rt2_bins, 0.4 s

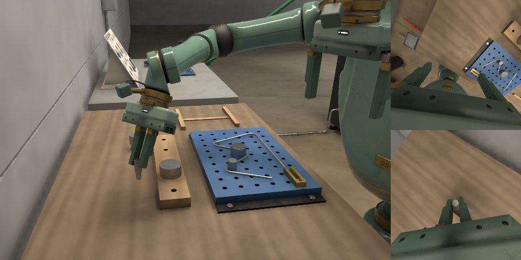R 596 -284 110, 42 20 -88, 44 -90 1, 15. L 350 -3 280, 0 0 -100, 0 -100 0, 110. Base. Camera 818 303 436, -49 -79 -38, -85 53 0

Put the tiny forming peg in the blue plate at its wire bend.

0 60 97 126 129 128 156 255 128 128 128 128 128 128 0 128 128 128
